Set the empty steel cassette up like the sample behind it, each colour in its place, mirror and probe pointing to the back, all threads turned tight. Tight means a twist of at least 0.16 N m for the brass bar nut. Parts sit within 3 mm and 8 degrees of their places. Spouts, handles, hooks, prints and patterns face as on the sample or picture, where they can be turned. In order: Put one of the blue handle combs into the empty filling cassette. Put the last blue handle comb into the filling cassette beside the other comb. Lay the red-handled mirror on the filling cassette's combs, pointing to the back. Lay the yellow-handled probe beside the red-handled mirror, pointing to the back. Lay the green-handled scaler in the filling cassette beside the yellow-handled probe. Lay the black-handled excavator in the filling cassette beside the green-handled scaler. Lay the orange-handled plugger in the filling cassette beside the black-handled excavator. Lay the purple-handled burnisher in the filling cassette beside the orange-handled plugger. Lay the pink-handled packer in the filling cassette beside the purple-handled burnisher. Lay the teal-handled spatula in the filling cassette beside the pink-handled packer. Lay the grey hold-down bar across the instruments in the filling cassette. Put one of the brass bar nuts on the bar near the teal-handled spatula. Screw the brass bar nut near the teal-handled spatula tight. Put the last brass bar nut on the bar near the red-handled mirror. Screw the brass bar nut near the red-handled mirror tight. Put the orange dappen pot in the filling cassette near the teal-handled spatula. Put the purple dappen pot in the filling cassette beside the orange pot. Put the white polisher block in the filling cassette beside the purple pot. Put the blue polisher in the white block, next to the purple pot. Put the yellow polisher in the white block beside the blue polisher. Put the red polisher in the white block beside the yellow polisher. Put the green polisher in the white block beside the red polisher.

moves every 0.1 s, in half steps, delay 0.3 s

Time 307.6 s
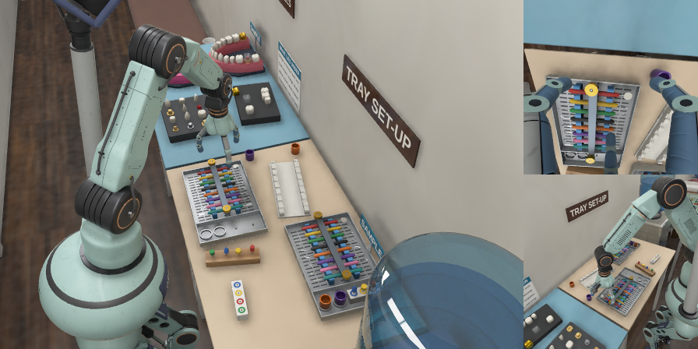C543 R462771576499600501599501485119t500433647i558533647m441534647e438649517

R547500518t500507500i490494500m509494500
R547502518t500508500i490494500m510494500
R547504518501498498500t500508500i490494500m510494500
R547504518t500508500i490494500m510494500
R547504518t500508500i490494500m511494500
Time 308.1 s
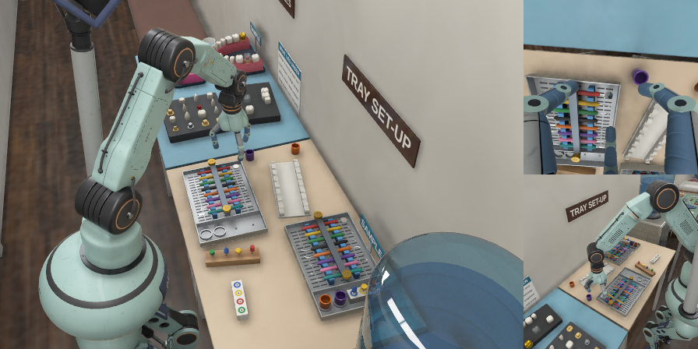C543 R473771581499600501599501485089t500443647i543525647m456525647e443653520

R547506516t500509500i489494500m511494500
R547506518t500512500i494497500m510494500
R547506518t500512500i495497500m505497500
R547506518t500512500i497498500m504498500
R545508517498498499500t500503499i495497498m506497498
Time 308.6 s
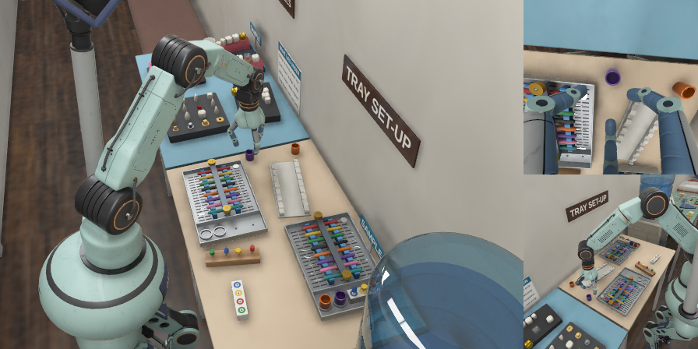C543 R486772585499600501599501486057t500457647i528516647m471517647e449660524

R546508515t500514496i481489492m520489492
R547508518t500504499i496497499m505497498
R547506518t500515495i485492493m514492493
R547508518501500498500t500498502i510506504m490506504
R547510518
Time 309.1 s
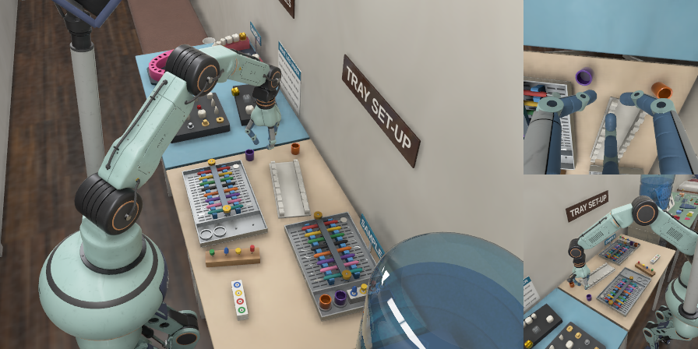C543 R499774590499600500599501487025t500473644i515509643m486508643e455669528

R547510518m488507505
R545508517
R542508514
R538510513501498498500
R532508513
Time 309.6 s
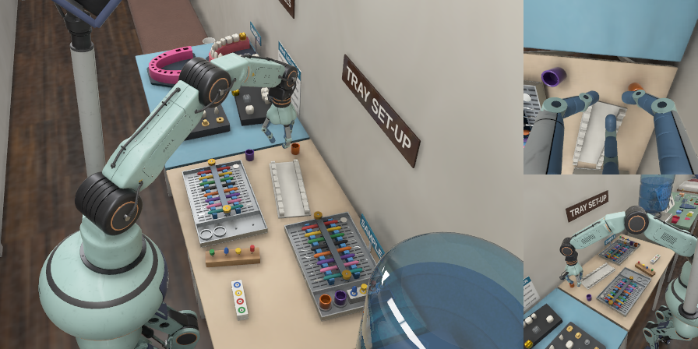C543 R511777595500600500599500487040t500472646i524514646m476514647e461681532

R528508512
R521508508
R515508504
R510506503
R504506501
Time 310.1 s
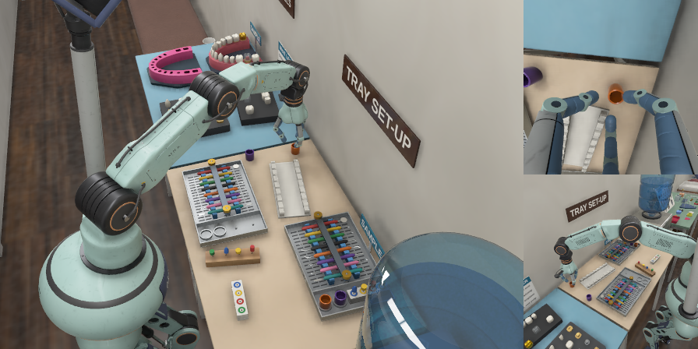C543 R520779598500600500599500488041t500471646i525515647m475514647e465692535

hold
hold
R500500500
hold
hold
R500508500
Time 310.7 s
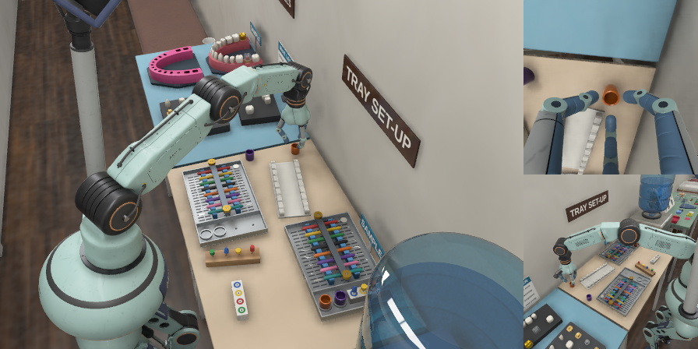C543 R521780599500600500599500488041t500471646i525515647m475514647e466694535

R502516501499500502500
R502524501
R502524501
R500520500
R500514500
hold
R500502500
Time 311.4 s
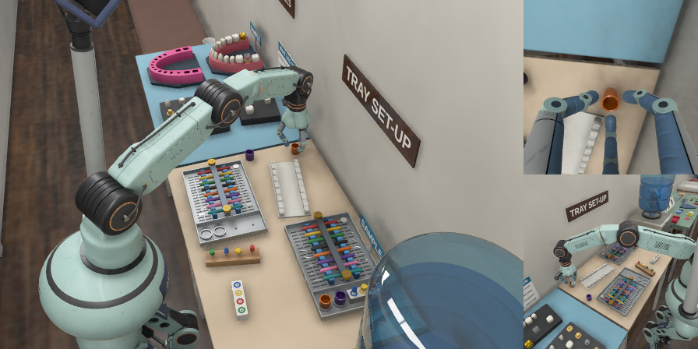C543 R521785599500600500599500488041t500471646i525515647m475514647e466698536

hold
hold
Rt500505500i496497500m505497500
hold
Rt500505500i496497500m505497500
Rt500505500i496498500m505497500
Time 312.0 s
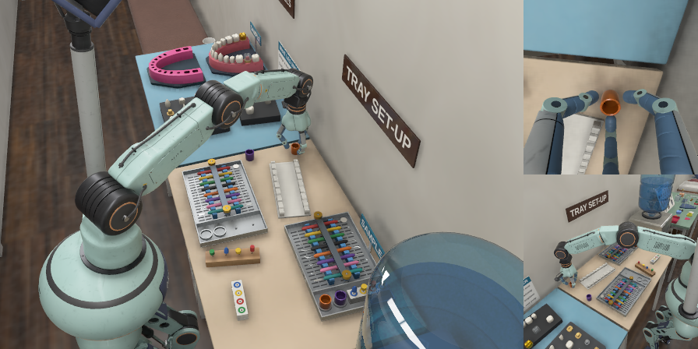C543 R521786599500600500599500488040t500472646i524514647m476514647e466698536

Rt500504500i496498500
Rt500502499i497498499m504498498
Rt500505498i494496497m507495496
Rt500506497i493496496m508495495
Ri493497497m507495497
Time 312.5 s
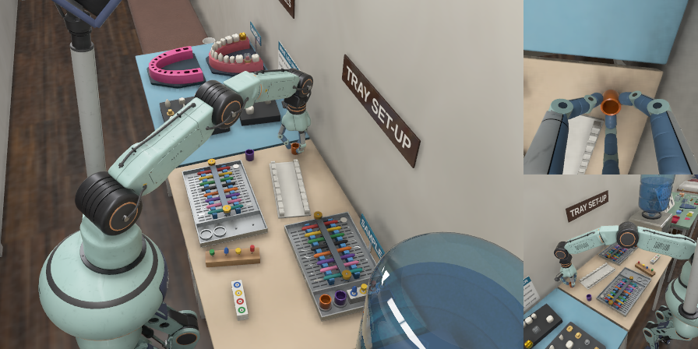C543 R521786599500600500599500488027t500479647i519511647m482511647e466698536

hold
hold
R498486499
R496472493
R490458470
